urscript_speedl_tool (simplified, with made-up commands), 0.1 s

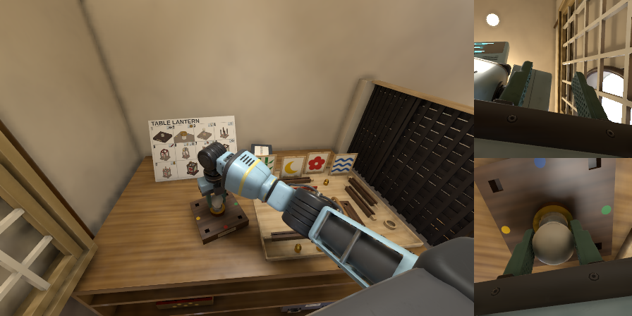R -77 516 454, -1 100 0, 89 0 45, 44. L -281 406 -75, -19 -87 45, -96 8 -26, 52. Base. Camera 1453, 0 57 82, 100 0 0

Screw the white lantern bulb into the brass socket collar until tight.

right: speedl(in_tool([0.000, 0.000, 0.000, 0.00, 0.00, 0.52]), a=5)
right: rq_move(175)
left: speedl(in_tool([0.000, 0.000, 0.000, 0.00, 0.00, 0.00]), a=5)
left: rq_move(135)
set_base([0.000, 0.000, 0.00])
